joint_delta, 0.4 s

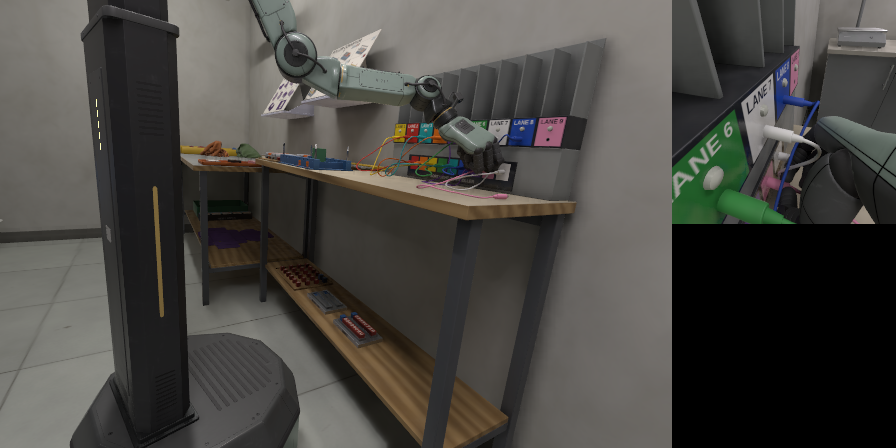R joints 39 21 66 -26 -50 89, 592 -467 899, 55 -8 -83, -27 -96 -8, 0, tips 18 44 127, 25 68 132, 8 52 84, -13 49 75. Torso joints 792. Base. Camera -310 -827 934, 69 69 -23, 72 -69 7

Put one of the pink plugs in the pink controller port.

R494513478495507508501t506511495i502487492m500500499r500500499 B500500500
